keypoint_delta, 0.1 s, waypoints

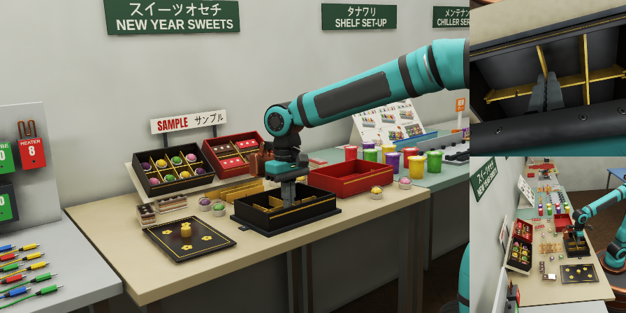R 118 368 1052, 0 100 -1, -84 0 -55, 2. Camera 1246, -1 22 98, 100 7 0

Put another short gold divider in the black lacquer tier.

R500510500496500497504500503
